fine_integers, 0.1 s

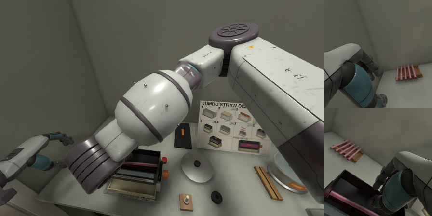R 544 25 186, 19 -10 -98, 91 -36 21, 15, tips 22 40 153, 30 75 155, 5 76 154. L 598 274 208, 49 -30 -82, -86 1 -51, 46, tips 21 -24 153, 30 -91 155, 6 -91 154. Base. Camera 230 -24 588, 81 -23 -54, -27 -96 0
54410,2469,18558,24391,16520,1483,1527,2157,3978,15295,2998,7532,15491,542,7557,15430,59797,27369,20800,-19178,21092,-8614,4644,2143,-2439,15283,2990,-9121,15464,611,-9125,15427,0,0,0

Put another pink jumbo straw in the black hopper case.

58005,2474,22848,23287,18587,1566,1775,2173,3901,15294,2998,7804,15493,543,7722,15429,59788,27356,20798,-19183,21091,-8600,4681,2137,-2423,15277,2986,-9134,15461,616,-9135,15422,-12,2,0
